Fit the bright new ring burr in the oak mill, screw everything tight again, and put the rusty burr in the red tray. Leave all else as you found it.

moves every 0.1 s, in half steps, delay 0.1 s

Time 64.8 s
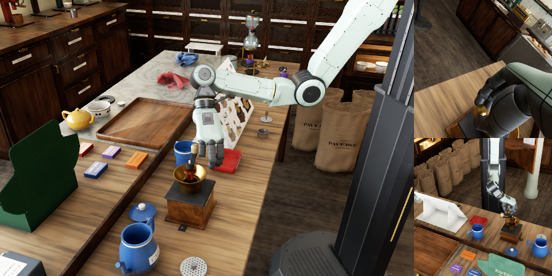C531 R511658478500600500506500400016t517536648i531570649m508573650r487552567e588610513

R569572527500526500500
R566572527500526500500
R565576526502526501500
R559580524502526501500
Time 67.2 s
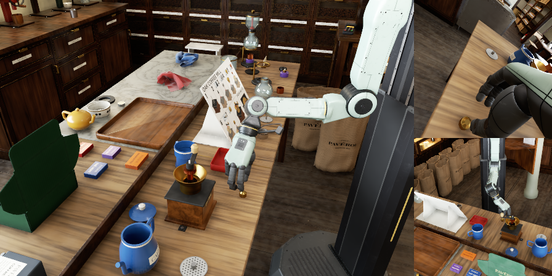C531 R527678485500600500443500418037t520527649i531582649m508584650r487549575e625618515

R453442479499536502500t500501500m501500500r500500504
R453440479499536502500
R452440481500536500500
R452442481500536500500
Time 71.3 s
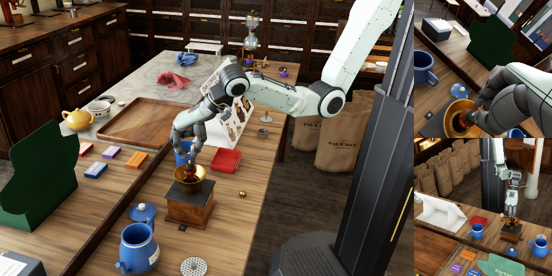C531 R486639468499600500401499514010t520542648i530569649m508573649r487548576e592610500

Rt500504500m500496500
Rt500505500i500495500m500495500
Rt500504500i500495500m500495500
Rt500504500m500496500
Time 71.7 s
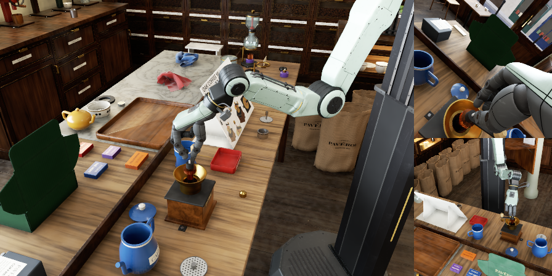C531 R486639468500600500401500514002t519545648i531565650m508568650r487549580e592610500

Rt500497500i499505500m500502500
Rt500493500i499510500m500507500
Rt500489500i500514500m500511500
R500500500500502500500t500488500i500513500m500512500
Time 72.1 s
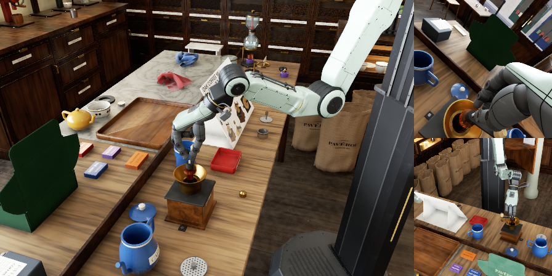C531 R486639468500600500401500514008t519543648i530569650m508570650r487549580e592610500

Rt500488500i500512500m500511500
Rm500508500
hold
hold
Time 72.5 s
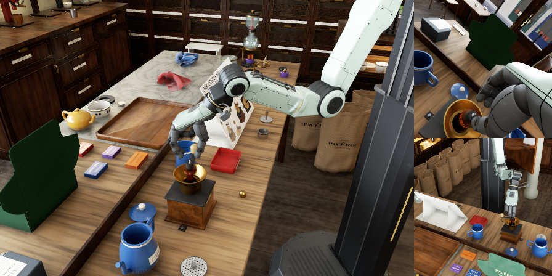C531 R486639468500600500401500515034t519530648i530583650m508583650r487549580e592610500

R500502500500502500500
R500516500500500500500
R500530500
R502536501
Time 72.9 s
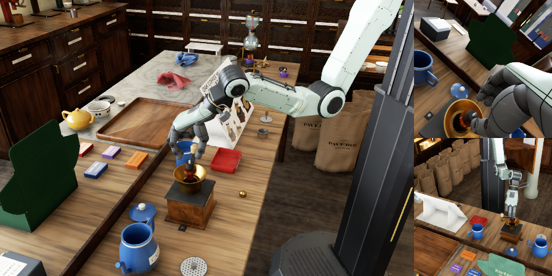C531 R486642468500600500401500515036t519529648i530584650m508584650r487549580e593611500

R500534500500502500500
R500526500
R500518500
R500510500
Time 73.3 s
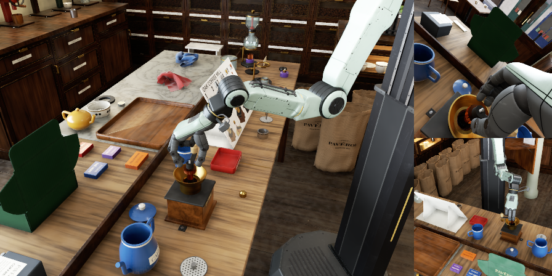C531 R486648468500600500401500516036t519529648i530584650m508584650r487549580e594611500

hold
hold
Rt500501500i500499500
Rt500504500i500496500m500497500
Rt500505500i500495500m500496500
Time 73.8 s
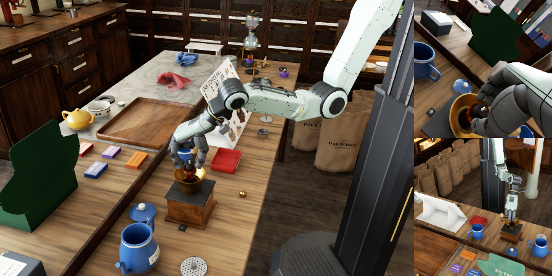C531 R486649468500600500401500516034t519530648i530582650m508583650r487549580e594611500

Ri500495500m500496500
R500500500500498500500t500504500i500495500m500495500
Rt500503500i500495500m500496500
Rt500503500i500495500m500495500
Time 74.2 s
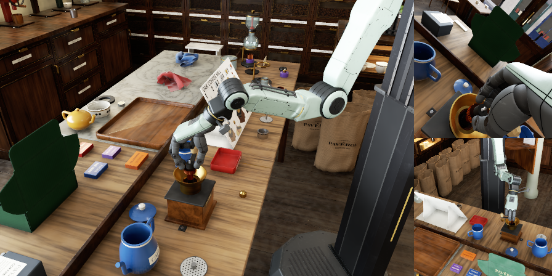C531 R486649468500600500401500515023t519535649i530575650m508578650r487549580e594611500

Rt500499500i500494500m500501500
Ri500494500m500501500
R500500500500498500500i500494500m500501500
R502498501t501509498i499496498m500495499r500500499
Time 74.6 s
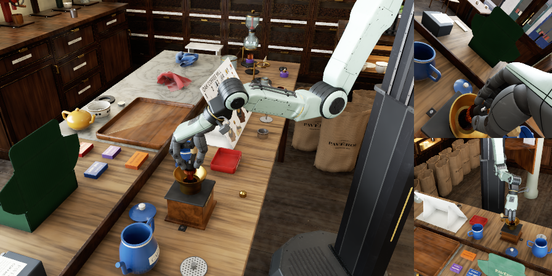C531 R486649468500600500401500515022t519534649i531571651m508578650r487549580e594611501

R502490501500502500500t501515497i499494497m500492498r500500496
R502482501500504500500t501513497i499495497
Rt501513496i499494497m499496498r500500496
R499492502t501515496i498493498m499495498r500500497
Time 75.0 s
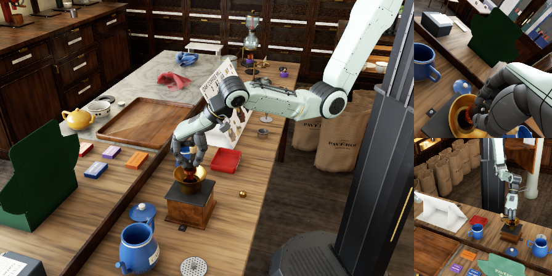C531 R486647468500600500401500516015t519538648i531571650m508574649r487549576e594611500

Rr500500497
Rt502516495i498491497m500494497r500500497
R499496502t502520493i498489496m500493497r500501497
R499490502t502521493m500492497r500501497
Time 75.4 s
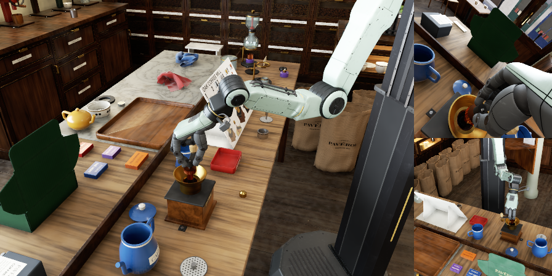C531 R486647468500600500401500516014t520538648i531571650m508573649r487549572e594611500

R499482502t502522493i498488496m500491497r500501497
R499478502r500501497
R499478502
R500476500t502515495i498492497m500493497r500501498
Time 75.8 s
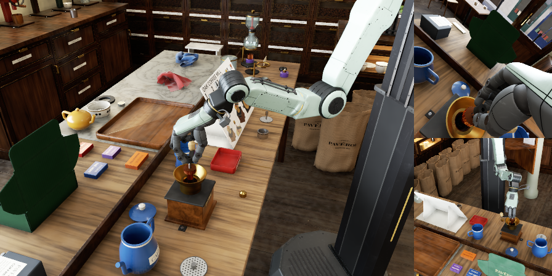C531 R486643468500600500401500516014t519539648i531570650m508574649r487550568e593611500

R500476500t502514496r500502499
R501486498
R500494500t503516495i499491497
Rt503519494i499490497m499491496
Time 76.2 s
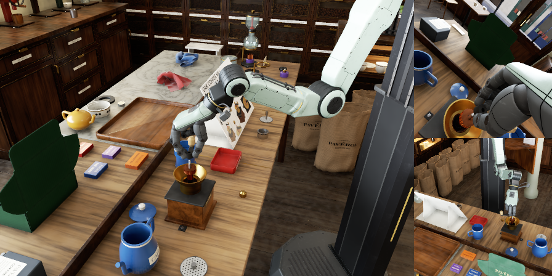C531 R486639468500600500401500516014t519539648i531570650m508573649r487552567e592610500

R500500500t503521493i498489497m499490496
Rt503522492i497489496m499490495
Rt503523492i497488496m500489495
R507498505
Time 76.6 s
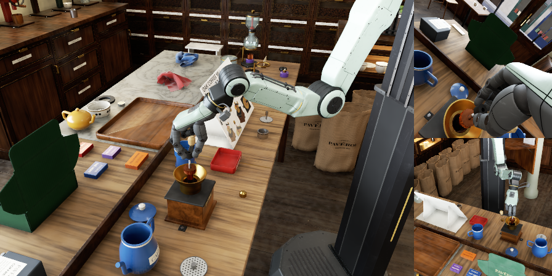C531 R486639468500600500401500516013t519539648i531570650m508573649r487552567e592610500

R516494512501502498500
R534506524501504498500
R553530540500506500500
R566552549500508500500
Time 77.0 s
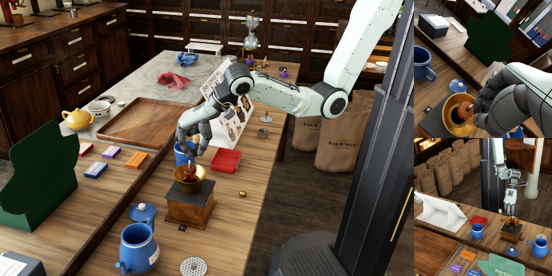C531 R493642473500600500402500519013t519539648i531570650m508573649r487552567e599613503

R569562551500508500500
R566574549500508500500
R559582542500508500500
R549590535501508498500
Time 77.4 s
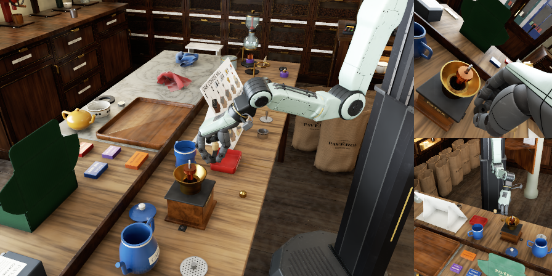C531 R508658484500600500403500525013t519539648i531570650m508573649r487552567e617618511

R540596530501508498500
R530602524500508500500t504521494i498489497m500490496
R521604515502508501500t504523492i498488496m500489495
R511596508502506501500
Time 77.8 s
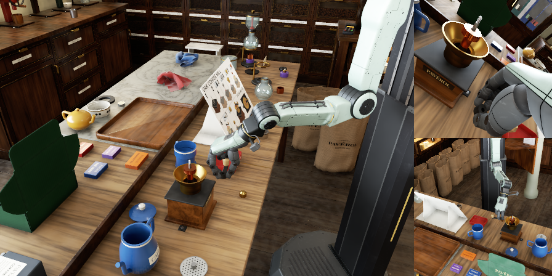C531 R515680489500600500405500531013t519539648i531570650m508573649r487552567e625618514

R505580503500504500500
R502560501500504500500
R500538500
R500518500
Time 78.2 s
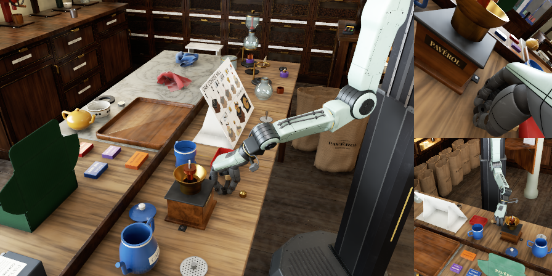C531 R515694489501600500406500533013t519539648i532570650m509573649r487552567e624618513

R500506500t503520493i497490496m499490496
Rt503516495i498492497m499493497
hold
Ri498492497
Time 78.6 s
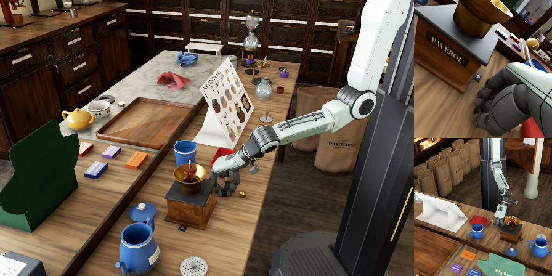C531 R515695489500600501406500533013t519539648i532570650m508573649r487552567e624618513

Rt501508498i499496499m500496499
Rt499500500i499500500m501500500
Rt500499500i500501500m500501500
R500502500500502500500
R500492500500504500500t501500500i500501500m500501500
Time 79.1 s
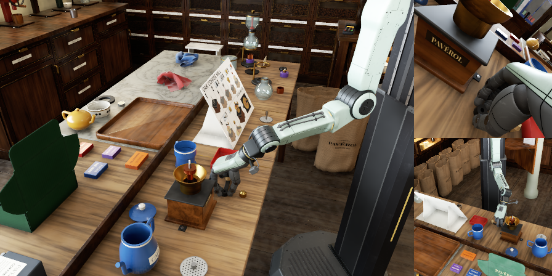C531 R515695489500600500406500533017t519536649i531571650m508574649r487552567e624618513

R500476500500506500500i500502500m500501500
R495452497499514502500t500496500i500506500m500505500r500500501
R489430492500526500500t500492499i500514499m500510500r500498505
R480420483500534500500t500489500i499514500m500514501r500498506
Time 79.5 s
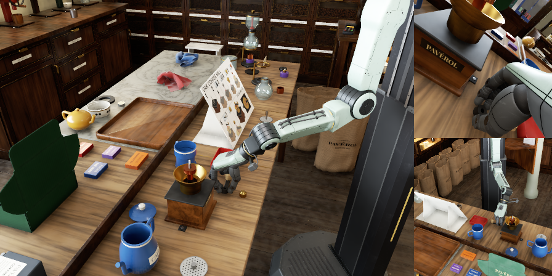C531 R515687489500600500409500541022t519535649i531575650m508577649r487552568e622618512

R470420476500538500500t500488500i499513500m500513501r500499506
R462422473501538498500i500508500r500499506
R459424471500538497500t500496500m500503500r500499506
R459426468501538498500i500502500r500498505
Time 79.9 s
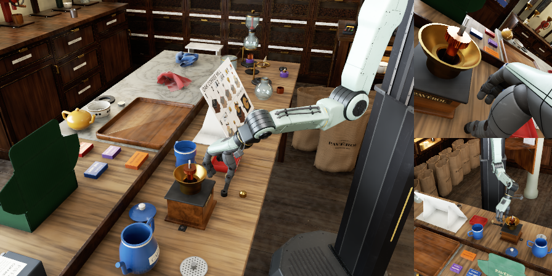C531 R507668484500600500426500568050t519522649i531590650m508592650r487550577e609616505

R457428467501536498500m500499500
R455428466500536500500
R454428465500538500500
R453430467501538498500
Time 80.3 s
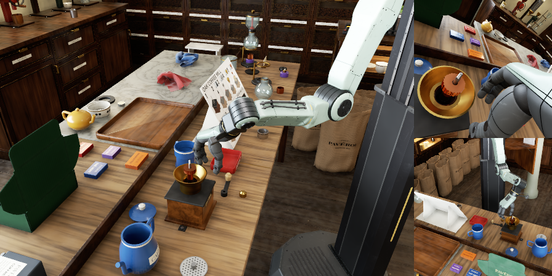C531 R499655477499600500445500584050t519522649i531591650m508591650r487548579e592609494

R453432467500536497500
R456440469500532500500
R461454472500526500500
R473482479500522500500
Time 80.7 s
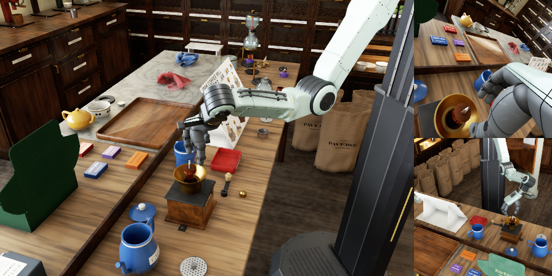C531 R488640470500600500471500596050t519522649i531591650m508591650r487548579e575597484

R485514490500520500500
R497542498500522500500
R500558500500524500500
R500558500500522500500
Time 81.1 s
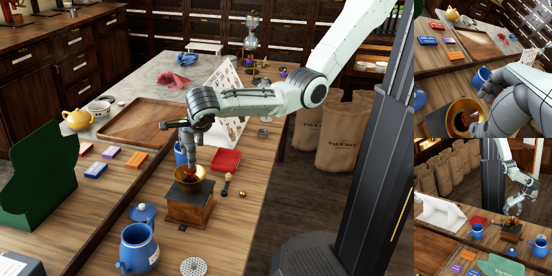C531 R486646468500600501486499599050t519522649i531591650m508591650r487548579e569591481

R500542500499514502500
R500524500
hold
R502500501498500499500
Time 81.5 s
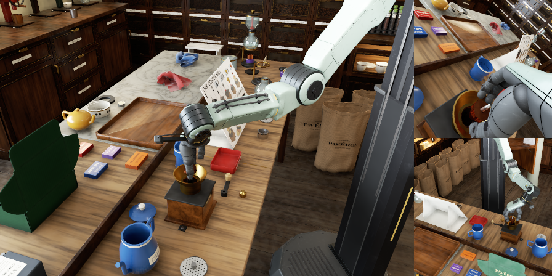C531 R486654468500600500494500600050t519522649i531591650m508591650r487548579e567589480

hold
R500500500500500500500
Rt500503500i500496500m500496500
Rt500505500i500495500m500495500
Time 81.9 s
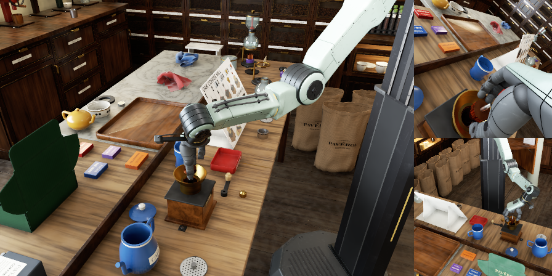C531 R486654468500600500494500600050t519522649i531591650m508591650r487548579e567590480

Ri500495500m500495500
R497500500500498500500t500504500i500495500m500495500
R497500500t500504500i500495500m500495500
Ri500495500m500495500
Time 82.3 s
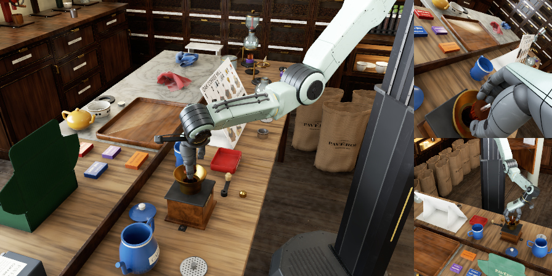C531 R486654468500600500494500600039t519527649i531584650m508584650r487548579e567589480

Rt500504500i500495500m500495500
R500500500500498500500t500499500i500495500m500500499
Ri500498500
R501500498t501508498i500497499m500495498r500500499
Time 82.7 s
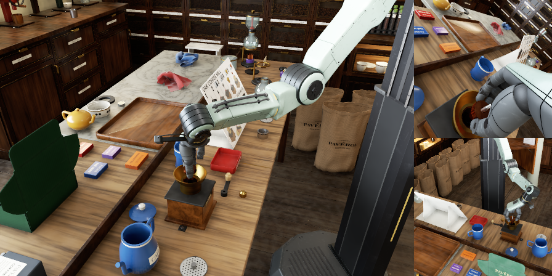C531 R486654468500600500493500600035t519527649i531580650m508582649r487548579e567590480

Rt501517496i499494498m500491498r500500496
Rt501513497m500493498
R500498500500484500500t501513497i499493498m500493498r500500496
R500498500500456500500t501514497i499492498m500492498r500500497
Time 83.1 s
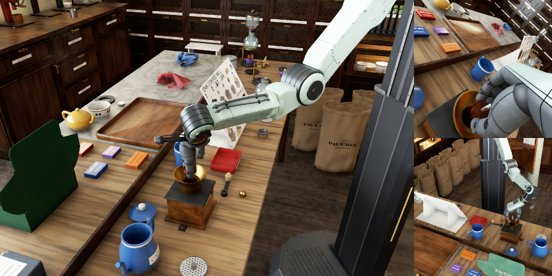C531 R486654468500600500488500599032t520529648i531579650m508581649r487548575e569591481

R500498500500438500500r500500497
R500500500499428502500i499493498r500500497
R500500500499422502500t501517496i499492498m500491497r500501497
R500500500500420500500t501519496i499491498m500490497r500501497
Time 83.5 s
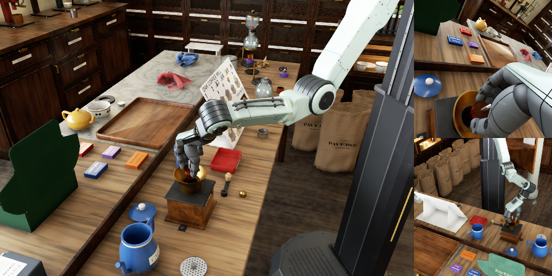C531 R486654468500600500439500580032t520529648i531579650m508581650r487549572e582603489

R502500501500422500500t501521495i499490497m499489496r500501497
R502500501499426502500
R502500501499428502500r500501498
R502500501500432500500r500502499
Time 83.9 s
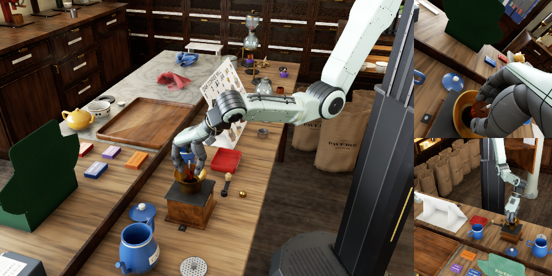C531 R486654468500600501404500528031t520530648i531579650m507580650r487550568e593610498

R500500503500436500500
R499500502497436500500
R499500502497438500500
R499498502498438499500
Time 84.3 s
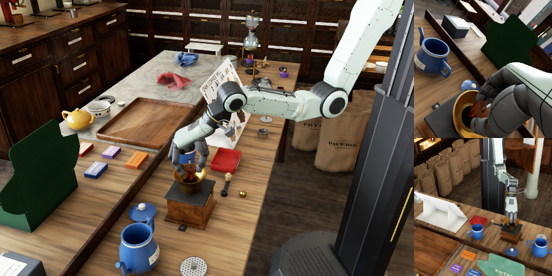C531 R486654468500600501401500486031t520530648i531579650m507580649r487551568e596612504

R499500502498438499500
R499500502498438499500
R499498502498438499500
R499500502498436499500
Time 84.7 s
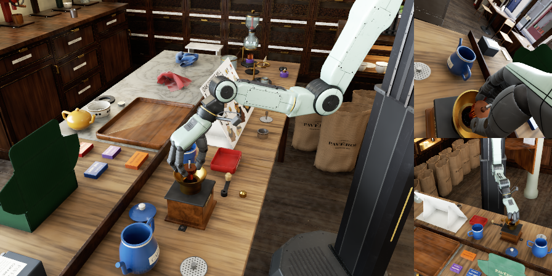C531 R486654468500600501418500442031t520530648i531579650m507580649r487551568e591611507

R499500502498436499500
R499500502500432497500
R499500502500428497500
R499500502500426497500
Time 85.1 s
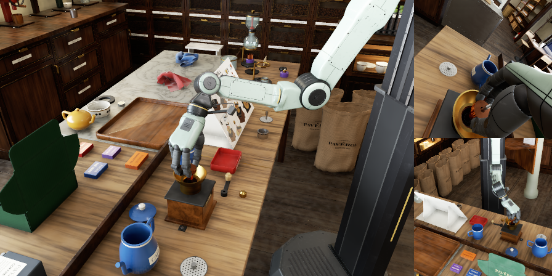C531 R486654468499600501458500409031t520530648i532579650m507580649r487551568e580606509

R499500502500422497500
R497498500500424497500
R497498500500428497500t499521494r500500499
R499498502500438497500
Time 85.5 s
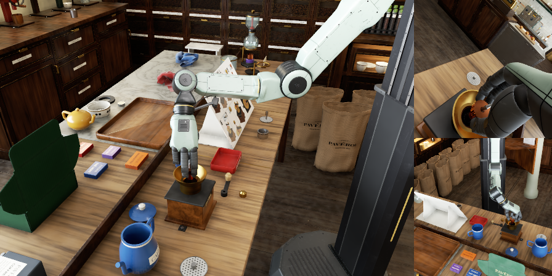C531 R486654468499600500513500401030t521530648i532579650m507580649r487552568e563594508

R499498502500464497500
hold
R497498500501498498500
hold
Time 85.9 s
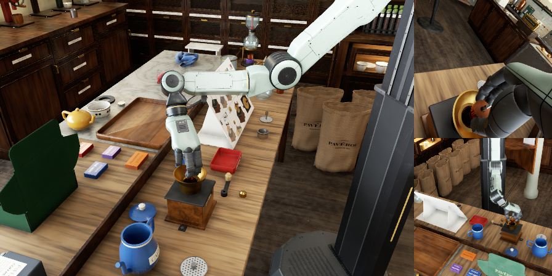C531 R486654468500600500529500404030t520530648i532579650m507580649r487551567e558589507

hold
Rt499514497i498492498m501493497
Rt500504499i499498499m500498499
R497498500501502498500t500499500i500501500m499500500
R498498499501506498500m499500500
R500500500500528500500t499499500m500501500
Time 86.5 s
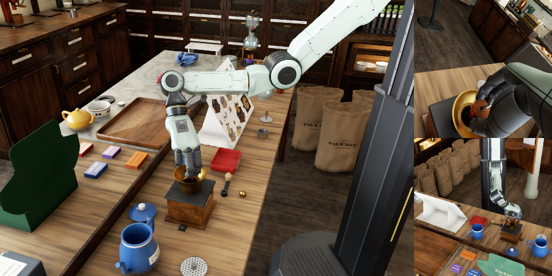C531 R486653468500600500527500404034t521528648i532582650m507581650r487551567e558589507

R502500501500554500500i500501500
R502500501501568498500t500497500i500503500m500504500
R502500501498576499500t500494500i499507500m500506500r500498504
R503502500498578499500m501506500r500497507
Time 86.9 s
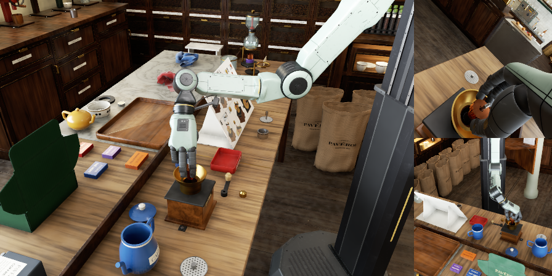C531 R486653468500600500472500404043t520524648i532587650m507586649r487550569e572601509

R503502500500576500500t500498500i499504500r500497508
R501500498502572501500i499500500r500499507
R501502498500570500500t500501500r500500506
R500502500500566500500
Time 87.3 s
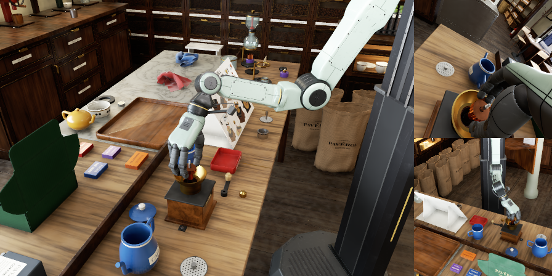C531 R486653468500600500431500428046t520524648i531588650m508588650r487548577e587609508

R500502500502564501500
R501502498502562501500
R501502498500562500500
R501502498500562500500
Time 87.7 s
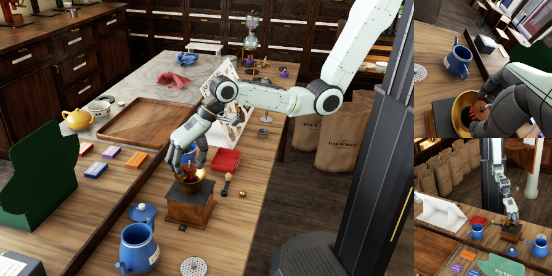C531 R486653468500600499405500468045t520524648i530588650m508588650r487548579e594612506

R500500500502562501500
R500502500503562500500
R500502500501564498500
R501500498501566498500
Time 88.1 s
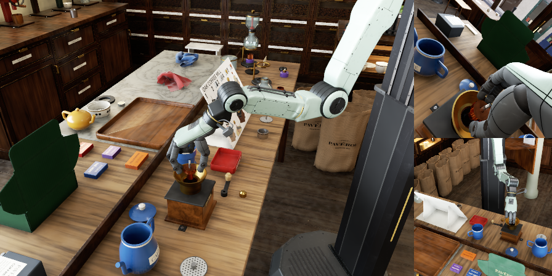C531 R486653468500600499402500522045t520524648i530588650m508588650r487548579e595612501

R501500498503568500500
R500502500503568500500
R498502499501572498500
R500500497501576498500
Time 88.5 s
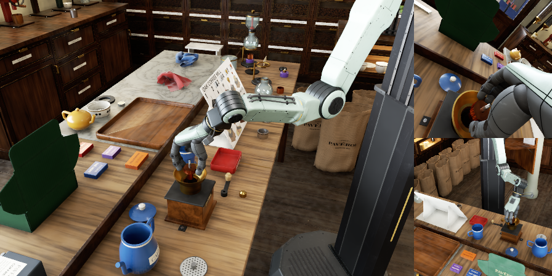C531 R486653468499600499423500563045t520524648i530588650m508588650r487548579e588607493

R501500498501578498500
R500500500501580498500
R500500500501578498500
R500500500500572497500
